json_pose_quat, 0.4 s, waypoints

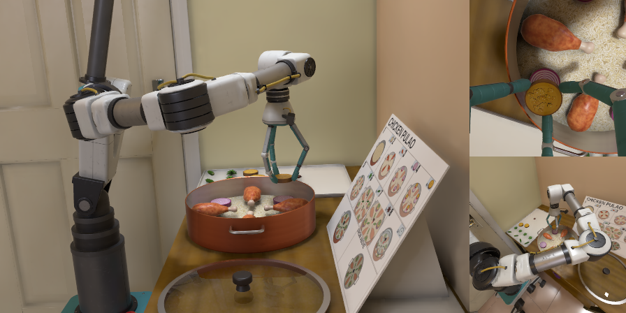R 573 -155 107, 0 0 -100, -99 17 0, 46, tips 0 -32 199, 20 12 199, -28 16 200. Base. Camera 563 -1601 549, -7 96 -25, 100 6 -7
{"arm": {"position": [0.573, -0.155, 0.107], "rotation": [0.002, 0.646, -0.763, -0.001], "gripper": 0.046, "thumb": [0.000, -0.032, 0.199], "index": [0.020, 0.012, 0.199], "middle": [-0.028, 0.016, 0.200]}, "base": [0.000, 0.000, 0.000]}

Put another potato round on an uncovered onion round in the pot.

{"arm": {"position": [0.573, -0.156, 0.099], "rotation": [0.002, 0.649, -0.760, -0.001], "gripper": 0.031, "thumb": [0.000, -0.027, 0.198], "index": [0.014, 0.008, 0.197], "middle": [-0.021, 0.010, 0.198]}}
